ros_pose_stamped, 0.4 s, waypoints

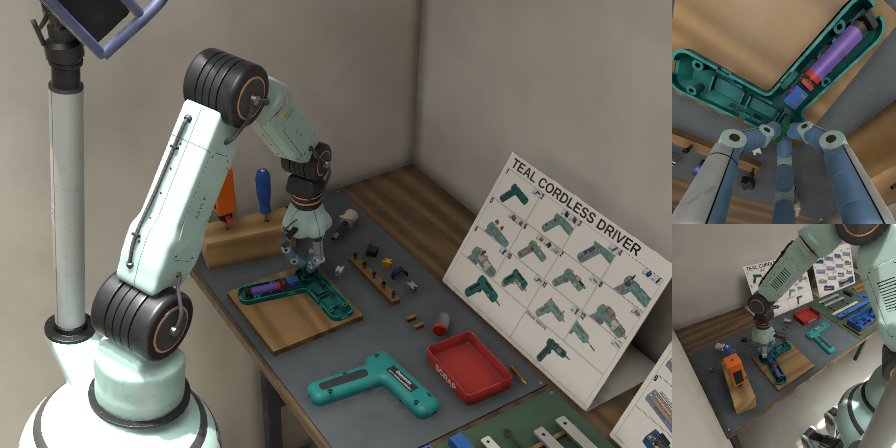R 375 202 52, 0 1 -100, -2 100 1, 6, tips 0 -12 147, 9 6 146, -9 6 147. Base. Camera -339 -1124 1263, 41 69 -59, 86 -51 0
pose: {position: {x: 0.3749, y: 0.2024, z: 0.0523}, orientation: {x: 0.008, y: -1.000, z: -0.006, w: 0.000}}
gripper: {position: 0.0062}
thumb: {thumb_x: 0.0000, thumb_y: -0.0119, thumb_z: 0.1470}
index: {index_x: 0.0088, index_y: 0.0060, index_z: 0.1464}
middle: {middle_x: -0.0089, middle_y: 0.0059, middle_z: 0.1469}
base: {forward: 0.0000, left: 0.0000, turn_left: 0.000}

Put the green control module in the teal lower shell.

pose: {position: {x: 0.3767, y: 0.2025, z: 0.0488}, orientation: {x: 0.004, y: -1.000, z: -0.003, w: -0.003}}
gripper: {position: 0.0000}
thumb: {thumb_x: 0.0000, thumb_y: -0.0061, thumb_z: 0.1445}
index: {index_x: 0.0069, index_y: 0.0014, index_z: 0.1445}
middle: {middle_x: -0.0071, middle_y: 0.0013, middle_z: 0.1450}
base: {forward: -0.0001, left: -0.0001, turn_left: 0.000}
